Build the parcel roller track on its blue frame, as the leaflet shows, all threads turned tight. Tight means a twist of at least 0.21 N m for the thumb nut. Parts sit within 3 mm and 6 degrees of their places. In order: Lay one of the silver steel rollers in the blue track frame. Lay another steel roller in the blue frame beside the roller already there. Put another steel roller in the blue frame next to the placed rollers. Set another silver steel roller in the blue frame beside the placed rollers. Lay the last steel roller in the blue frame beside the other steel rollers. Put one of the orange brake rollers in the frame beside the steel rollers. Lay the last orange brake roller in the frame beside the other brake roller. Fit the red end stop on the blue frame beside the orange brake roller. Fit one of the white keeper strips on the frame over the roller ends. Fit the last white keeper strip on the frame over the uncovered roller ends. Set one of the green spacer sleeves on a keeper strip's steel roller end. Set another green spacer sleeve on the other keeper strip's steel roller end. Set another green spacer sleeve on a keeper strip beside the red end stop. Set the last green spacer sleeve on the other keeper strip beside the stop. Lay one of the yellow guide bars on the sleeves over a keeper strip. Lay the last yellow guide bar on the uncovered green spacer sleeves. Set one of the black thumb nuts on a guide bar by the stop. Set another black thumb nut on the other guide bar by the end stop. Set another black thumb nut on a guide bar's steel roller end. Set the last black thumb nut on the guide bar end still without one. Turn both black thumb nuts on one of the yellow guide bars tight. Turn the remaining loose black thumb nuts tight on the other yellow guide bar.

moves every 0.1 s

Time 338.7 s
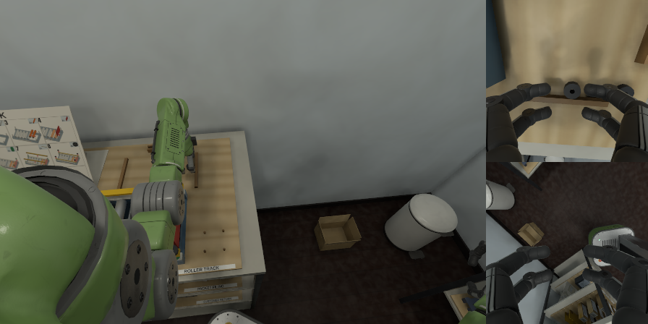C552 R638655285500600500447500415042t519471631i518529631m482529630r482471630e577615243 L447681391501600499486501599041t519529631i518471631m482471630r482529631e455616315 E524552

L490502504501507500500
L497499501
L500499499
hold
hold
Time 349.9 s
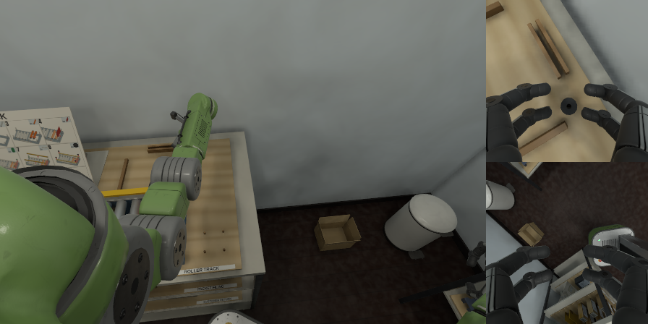C552 R638656285500600500447500415042t519471631i518529631m482529630r482471630e577616243 L441680416457588519543501590041t519529631i518471631m482471631r482528630e463612328 E524552

L498500498
hold
hold
hold
L500508502501500500500e500505504
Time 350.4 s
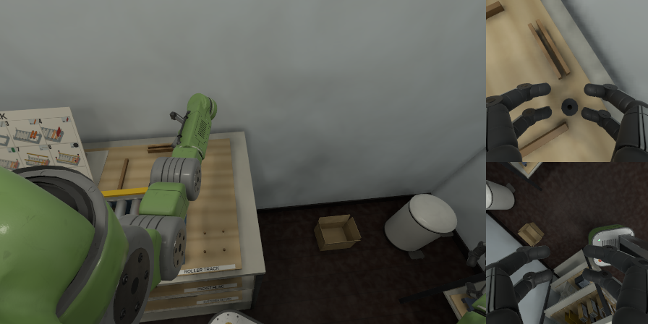C552 R638656285500600500447500415042t519471631i518529631m482529630r482471630e577616243 L441680416457588520543501590041t519529631i518471631m482471631r482528630e463612328 E524552

L501516505
L501518503
L500512502
hold
L499501498
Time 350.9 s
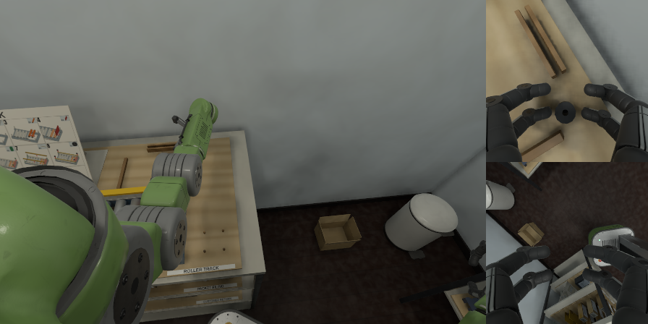C552 R638655285500600500447500415042t519471631i518529631m482529630r482471630e577615243 L441686418457588520543500590041t519529631i518471631m482471631r482528630e463612330 E524552

hold
L500499498
hold
hold
L500500499t500494500i500505500m500505500r500495501
hold
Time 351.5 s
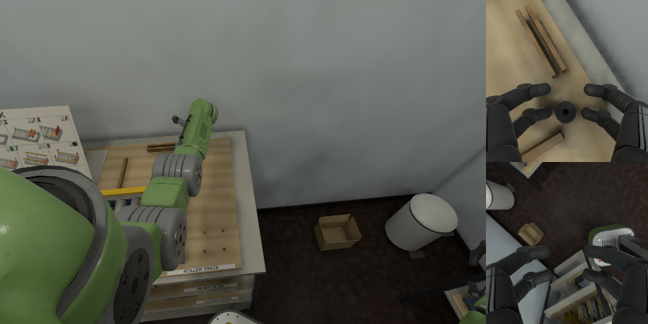C552 R638655285500600500447500415042t519471631i518529631m482529630r482471630e577615243 L441686418457588520543500590041t519529631i518471631m482471631r482528630e463612330 E524552

L499500499i500505500m500505500r500495500
L499500499i500505500m500505500r500495500
Lt500499500i500505500m500505500r500495500
Lt500498500
Lt500497500
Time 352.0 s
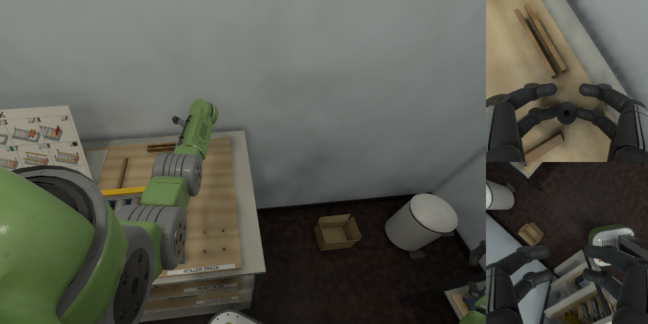C552 R638655285500600500447500415042t519471631i518529631m482529630r482471630e577615243 L441687418457588520543500590027t519523631i518479631m482479631r482521631e463612330 E524552

Lt500500499i500502499m500503499r500497498
L500497498t500497497i500508496m500509496r500490495
L499488496t500493495i500514492m500515492r500484491
L496479492500497500500i500512494r500485493
L486478478500490500500t500501503i500493504m500500501r500501501
